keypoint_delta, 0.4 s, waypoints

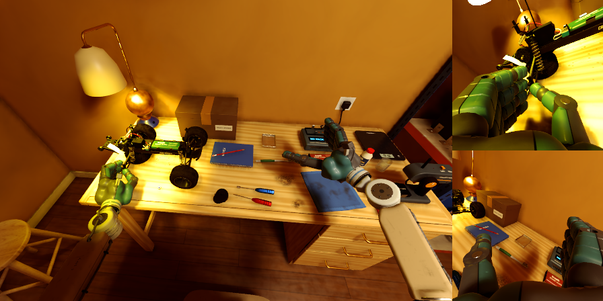R 313 472 502, -40 13 91, 86 -28 42, 156, tips 0 -96 181, 43 93 184, 14 93 184, -14 93 184, -43 93 184. L -448 625 481, -29 21 93, 87 47 17, 4, tips 0 19 181, 43 -11 181, 14 -11 181, -14 -11 181, -43 -11 181. Camera 695, 0 71 70, 100 0 0

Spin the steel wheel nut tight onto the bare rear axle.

R500500500500500500500500500 L501500501496497498504502500t500488496i500507497m500507497r500507497l500507497
